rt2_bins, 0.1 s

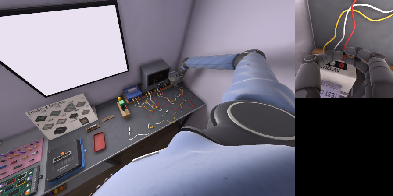R 720 -787 70, 19 -16 -97, -9 98 -17, 2, tips 0 -13 159, 15 10 160, -15 11 161. Base. Head -29 52. Camera 122 -48 926, 54 -29 -79, -48 -88 0

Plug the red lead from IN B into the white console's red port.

0 130 128 128 128 127 127 255 128 128 128 128 128 128 128 128 128 128 128 128 128 128
